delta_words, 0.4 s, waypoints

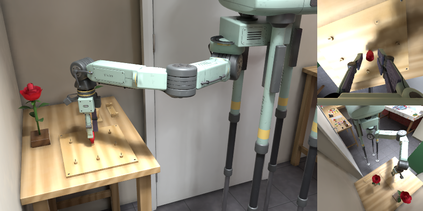R -264 572 1051, 1 100 0, -5 0 100, 40. Base. Camera 635, -1 41 91, 100 1 0

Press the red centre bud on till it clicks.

R right 0 tipleft 1 close 40 B500500500
